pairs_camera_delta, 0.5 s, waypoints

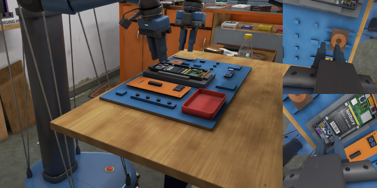R 56 -118 821, 20 85 48, 60 28 -75, 23. L 159 -165 938, -12 97 23, -86 -22 45, 22. Base. Camera 296, 2 -91 -40

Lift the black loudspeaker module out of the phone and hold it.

R: position x=+8 y=+7 z=+6 rotation rx=-7.1 ry=-24.0 rz=+0.8 | L: position x=-16 y=+47 z=-113 rotation rx=-23.8 ry=-6.4 rz=+12.5 grip=-12 | base forward=+0 left=+0 turn_left=+0.0
